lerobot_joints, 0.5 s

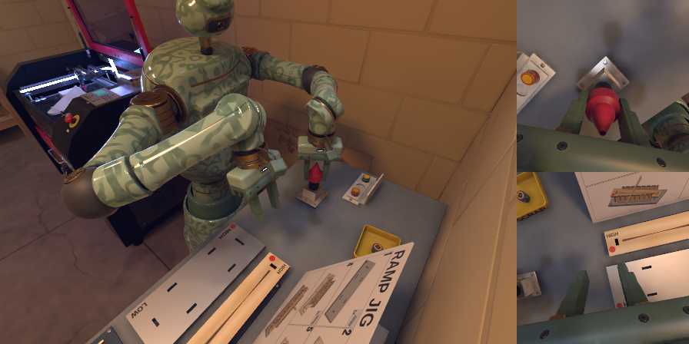R joints 100 66 -69 119 -139 124 19, 487 -322 163, 28 -5 -96, -19 -98 0, 40. L joints 100 -6 -81 67 -136 120 144, 514 -84 89, 0 0 -100, -92 -39 0, 40. Torso joints 249. Base. Camera 666 -639 576, -41 65 -64, 86 50 -4
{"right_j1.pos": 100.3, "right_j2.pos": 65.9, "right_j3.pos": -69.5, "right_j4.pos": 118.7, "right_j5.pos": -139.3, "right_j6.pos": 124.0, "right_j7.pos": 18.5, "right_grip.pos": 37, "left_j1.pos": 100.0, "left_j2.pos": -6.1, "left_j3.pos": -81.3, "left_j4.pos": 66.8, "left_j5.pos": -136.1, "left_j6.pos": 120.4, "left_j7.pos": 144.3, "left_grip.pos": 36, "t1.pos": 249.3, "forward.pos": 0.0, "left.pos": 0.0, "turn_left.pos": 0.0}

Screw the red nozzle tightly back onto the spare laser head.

{"right_j1.pos": 100.3, "right_j2.pos": 65.9, "right_j3.pos": -69.5, "right_j4.pos": 118.6, "right_j5.pos": -139.3, "right_j6.pos": 124.0, "right_j7.pos": 18.5, "right_grip.pos": 37, "left_j1.pos": 104.6, "left_j2.pos": -5.8, "left_j3.pos": -88.2, "left_j4.pos": 66.3, "left_j5.pos": -124.8, "left_j6.pos": 113.1, "left_j7.pos": 87.4, "left_grip.pos": 27, "t1.pos": 249.2, "forward.pos": 0.0, "left.pos": -0.1, "turn_left.pos": 0.0}
